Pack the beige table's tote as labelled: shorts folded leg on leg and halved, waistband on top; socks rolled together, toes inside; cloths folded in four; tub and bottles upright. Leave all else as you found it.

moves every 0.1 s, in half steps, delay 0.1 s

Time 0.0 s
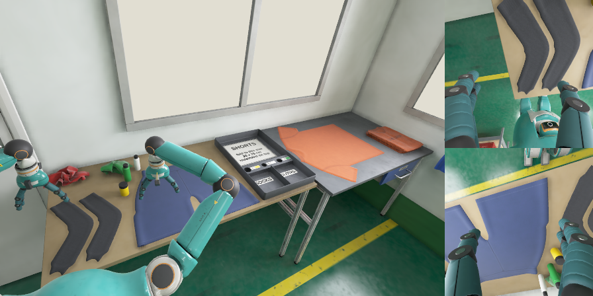C533 R448679434500600501404500473126t500425646i512574647m488574647e514641405 L345676409500600500596500527126t500575645i512426647m488426647e300637352

hold
B501500496
B504500489
B506500486
B504500491
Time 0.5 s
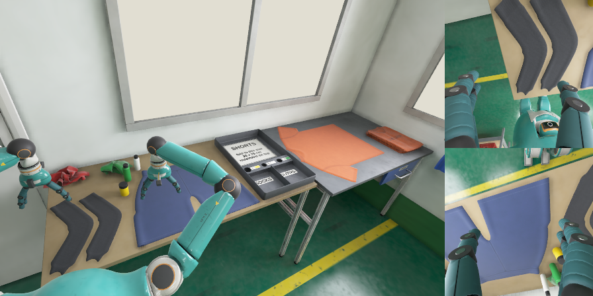C533 R451679435500600501403500476126t500425646i512574647m488574647e516641404 L348676413500600500597500524126t500575645i512426647m488426647e301637357

hold
B500500499
B501501497
B502501495
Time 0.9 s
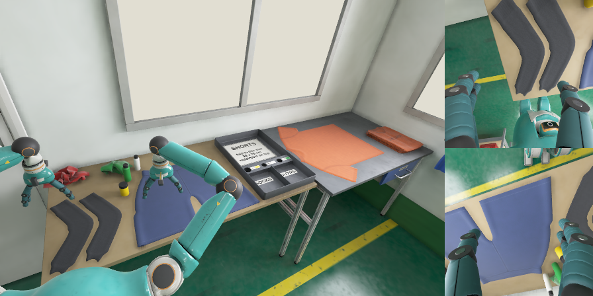C533 R452679435500600501403500477126t500425646i512574647m488574647e517641403 L349676413500600500597500523126t500575645i512426647m488426647e301637359

B503500493
B503500492
B503500491
B504500490
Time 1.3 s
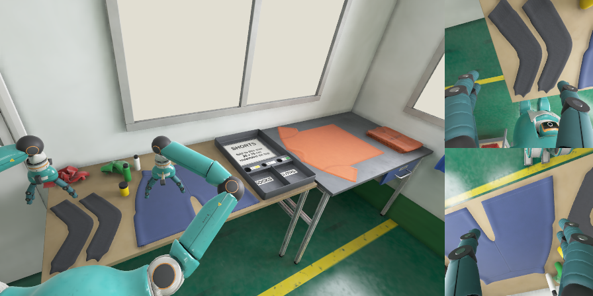C533 R454679435500600501402500479126t500425646i512574647m488574647e519641402 L351676416500600500598500521126t500575645i512426647m488426647e302637363

B505500488
B505500487
B505500486
B506501486
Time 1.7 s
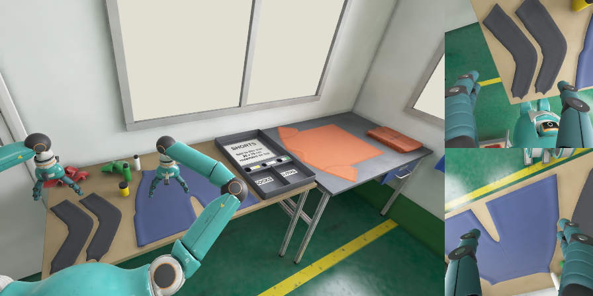C533 R459679436500600501401500483126t500425646i512574647m488574647e522641401 L354676421500600500598500518126t500575645i512426647m488426647e304637370

B506501485
B506500484
B506500483
B507500483
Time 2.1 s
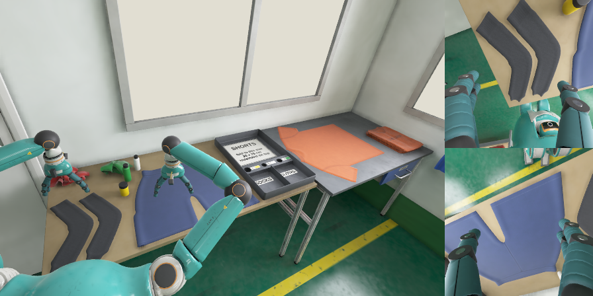C533 R464679436500600501401500488126t500425646i512574647m488574647e525641398 L359676427500600500599500513126t500575645i512426647m488426647e306637378

B507500483
B507501483
B507501483
B506500483
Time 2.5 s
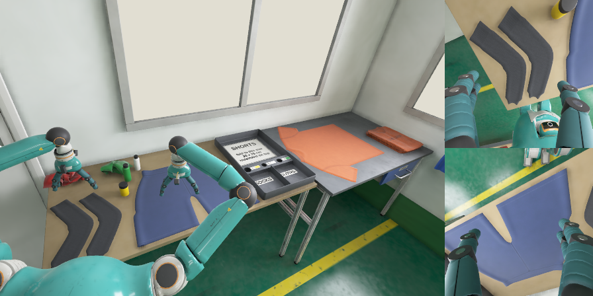C533 R470679437500600501400500493126t500425646i512574647m488574647e529641396 L365676433500600500600500507126t500575645i512426647m488426647e309637387

B506500483
B506500483
B506501484
B506501485
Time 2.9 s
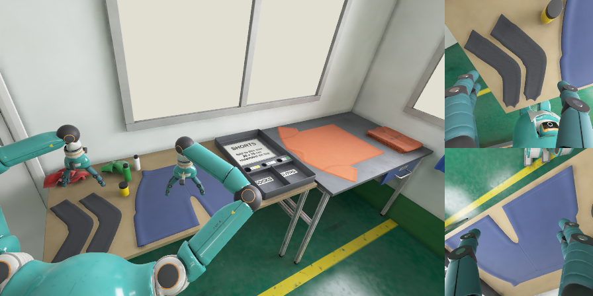C533 R476679437500600501400500498126t500425646i512574647m488574647e532641393 L370676438500600500600500502126t500575645i512426647m488426647e312637395

B506500486
B506500486
B505500487
B504500488
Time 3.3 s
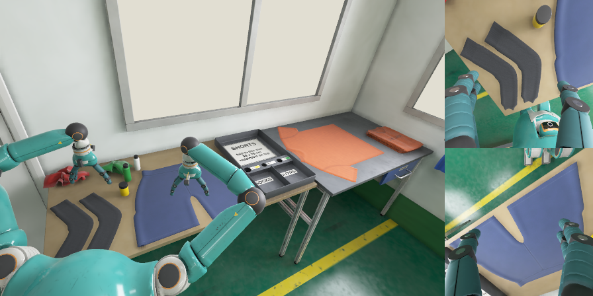C533 R481679437500600501400500503126t500425646i512574647m488574647e535641390 L375676443500600500600500498126t500575645i512426647m488426647e316637402

B504500490
B504501491
B503501492
B502500494
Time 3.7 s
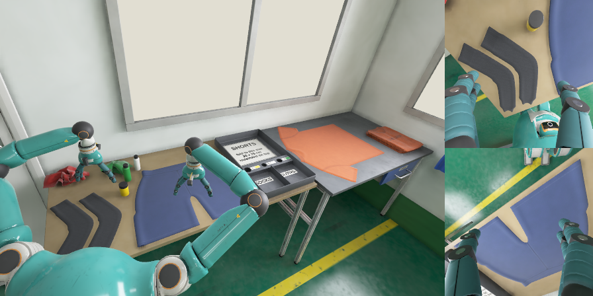C533 R484679437500600501400500505126t500425646i512574647m488574647e537641388 L379676446500600500600500495126t500575645i512426647m488426647e318637407

B502500495
B502500496
hold
hold
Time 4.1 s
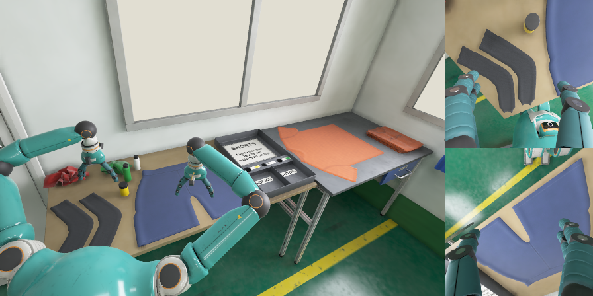C533 R485679437500600501400500507126t500425646i512574647m488574647e538641388 L380676447500600500600500494126t500575645i512426647m488426647e319637409

hold
hold
hold
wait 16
B503497492
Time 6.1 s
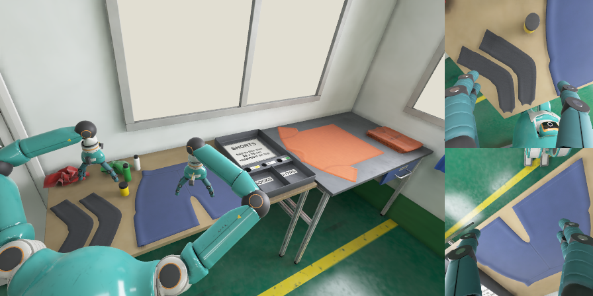C533 R485679437500600501400500507126t500425646i512574647m488574647e538641388 L380676447500600500600500494126t500575645i512426647m488426647e319637409

B510491476
B517485459
B521480447
B523478443
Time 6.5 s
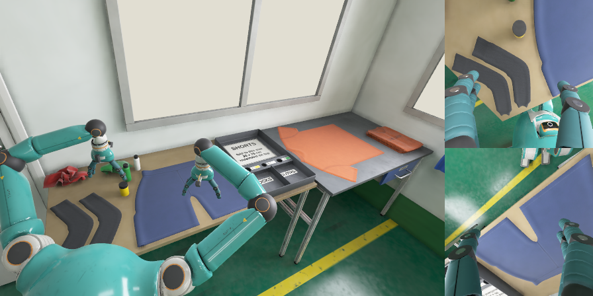C533 R499679435501600501401500515126t500425646i512574647m488574647e550641380 L396676454500600500599500485126t500575645i512426647m488426647e335637425

B521480447
B517484458
B510490474
hold
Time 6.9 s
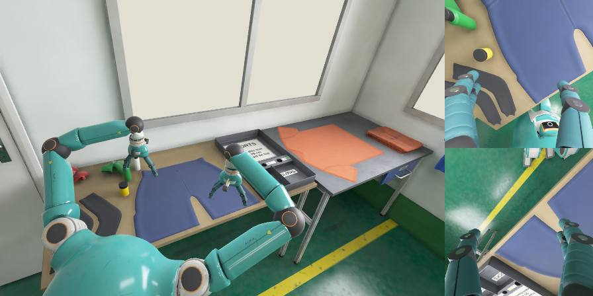C533 R524680430500600501405500530126t500425646i512574647m488574647e564641369 L425676464500600500596500471126t500575645i512426647m488426647e357637442

hold
hold
hold
hold
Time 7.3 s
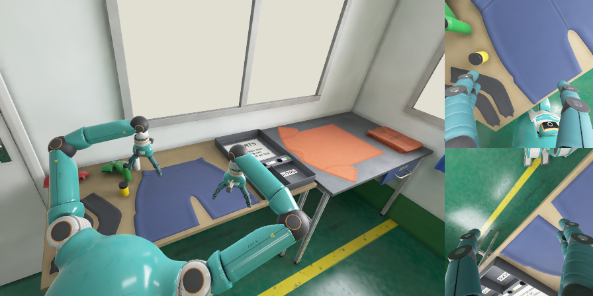C533 R524679429500600501405500530126t500425646i512574647m488574647e564641369 L425676464500600500595500470126t500575645i512426647m488426647e356637442

hold
hold
R484502502500496500500t500501500i500499500m500499500 L498500511500498500500
R467504502500492500500t500504502i500497501m500497501 L497500522500496500500t500497500i500503500m500503500
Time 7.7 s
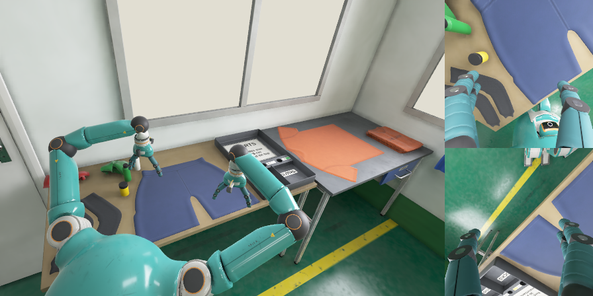C533 R523680429500600501404500529126t500425646i512574647m488574647e564641370 L425676465500600500596500471126t500575645i512426647m488426647e357637442

R448506503500488500500t500503500i500497500m500497500 L495504534500494500500t500494502i500504502m500504502
R435506503500486500500t500505502i500496502m500496502 L493504542500494500500t500497500i500503500m500503500
R430510502500484500500t500513503i500490503m500490503 L494506546500494500500t500497501i500503501m500503501
R428512500500484500500t500503499i500497499m500497499e470484534 L493508548500492500500t500490503i500508502m500508502
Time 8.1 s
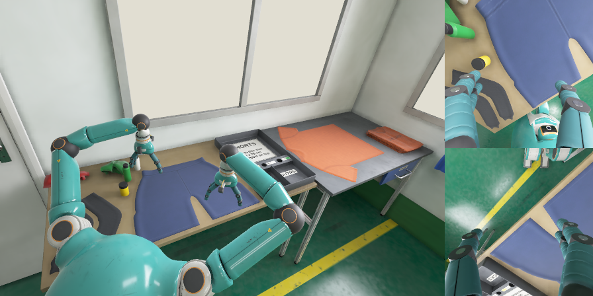C533 R512681430501600501402501521123t500430647i512570648m488570648e559639377 L424677473500600500597500474124t500571646i512430648m488430648e359639444

R427512499498484501500t500500498i500499498m500499498e468482534 L491510546500492500500t500497499i500503499m500503499
R429512498498484501500t500497497i500502497m500502497 L493510545501492502500
R430514496501484502500t500501499i500498499m500498499 L493512545501490502500t500502497i500500498m500500498
R429518495501482502500t500503500i500496500m500496500 L491514546502490499500t500499499i500502499m500502499
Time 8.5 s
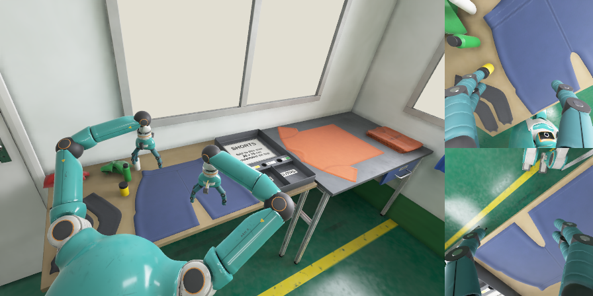C533 R496684430501600500400501508117t500433646i512567647m488567647e552636385 L423679483500600500598500481115t500567646i512434647m488434647e362641446

R431518494500482500500t500505500i500495500m500495500 L490516544502492499500t500497500i500504500m500504500
R431518491498484501500i500495500m500495500e462490533 L489518543500492500500t500495500i500505500m500505500
R432520488498482501500i500495500m500495500 L491520541500492500500i500505500m500505500
R432520485501482502500t500506500i500495500m500495500 L490520540503490500500t500497500i500505500m500505500e513502508
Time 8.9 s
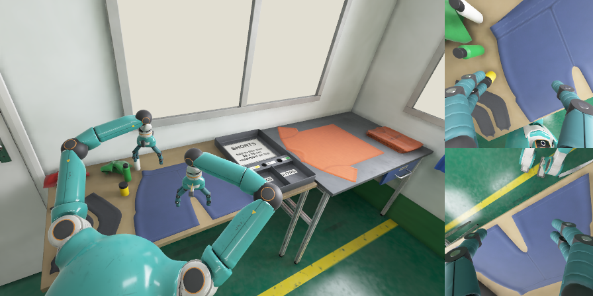C533 R480688429500600500400500495106t500438646i512561647m488561647e544634393 L421683493500600499599500487108t500563646i512438647m488438647e364643449

R435522483501482502500t500508500i500495500m500495500e463506537 L487522539501490502500t500498500i500505500m500505500
R436522480500482500500t500509500i500495500m500495500e460506537 L487522539500492500500t500494500i500505500m500505500
R436524477498486501500i500495500m500495500 L487526539500490500500t500497500i500505500m500505500
R436524477498488501500i500495500m500495500 L484524536502490499500t500494500i500505500m500505500
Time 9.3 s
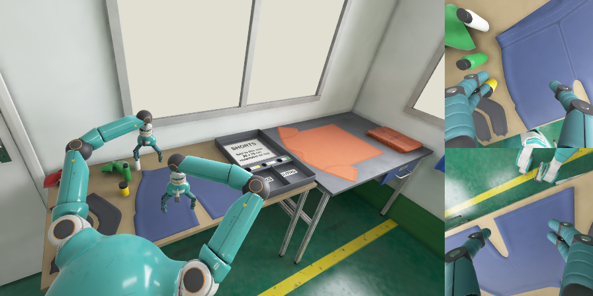C533 R466693425501600500402501481092t500446646i512555647m488555647e534634401 L418688502500600499600500494097t500559646i512444647m488444647e367645450

R438528476501488502500t500499500i500495500m500495500 L483526535502490499500t500498500i500505500m500505500
R439530475501490502500t500503500i500495500m500495500 L483528535501492502500t500494500i500505500m500505500
R442532475500490500500t500501499i500495500m500495500e448500523 L484532532501494502500t500492500i500505500m500505500
R442534475500488500500t500506499i500495500m500495500e447500522 L484532529t500493500i500505500m500505500
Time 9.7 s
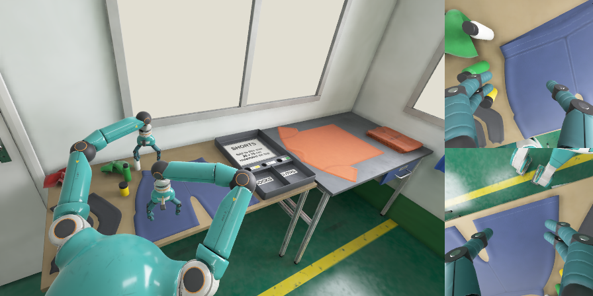C533 R452699420500600500404500473085t500448646i512550647m488550647e523635407 L415694509500600500600500501087t500554646i512450647m488450647e369649452

R442534475500488500500t500503500i500495500m500495500e447504522 L483536525500496500500t500493500i500505500m500505500
R444536474498490501500t500503500i500495500m500495500e445506520 L485538523500496500500i500505500m500505500
R446536473500490503500t500502500i500496500m500496500e444510519 L487540522502496499500t500499500i500505500m500505500
R448536473501490502500t500503500i500496500m500496500 L487538519502496499500t500499500i500505500m500505500
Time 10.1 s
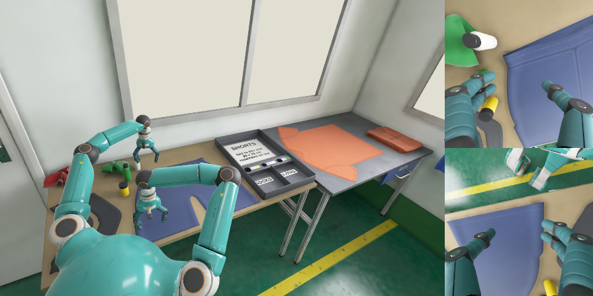C533 R439707414500600500406500465075t500452645i512544647m488544647e510636412 L411702515500600500600500504074t500546646i512455647m488455647e370653454

R462528478500492500500t500503500 L489528513t500498500
R476518488t500504500 L496516508500498500500t500497500i500502500m500502500
R491508494t500504500 L498508504t500497500
Ri500497500m500497500 Li500503500m500503500
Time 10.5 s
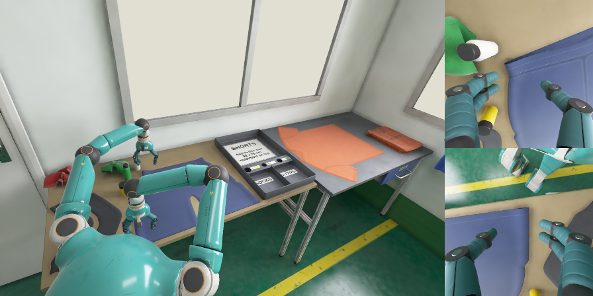C533 R431712410500600500408500460069t500455645i512541647m488541647e504637414 L409707518500600500600500506069t500545646i512459647m488459647e370656455

R500500500i500499500m500499500 Lt500494500i500505500m500505500
R500500500500498500500i500501500m500501500 Lt500498500i500501500m500501500
Ri500501500m500501500 Li500498500m500498500
hold
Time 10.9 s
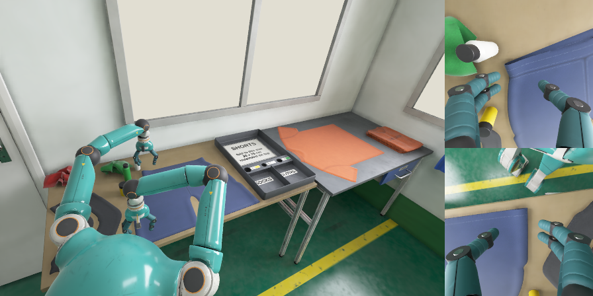C533 R431712410500600500408500460066t500458645i512540647m488540647e504638414 L409707518500600500600500506062t500541646i512462647m488462647e370656455

L500500500t500501500i500498500m500498500
R501504502 L499506498500496500500
R504510505 L498514494500492500500
R506518505 L496524491502488499500
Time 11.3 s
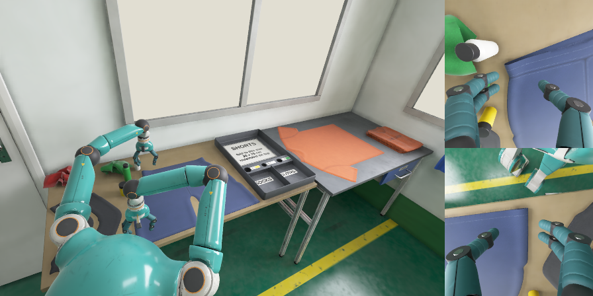C533 R432713411500600500408500460066t500458645i512541647m488541647e504638414 L409709517500600500600500509065t500542646i512459647m488459647e369656455

R506524505502500499500 L493530490502484499500
R502526503 L494536495500482497500
R501528502 L496538495499484498500
R501528502e492506503 L498542497499490498500
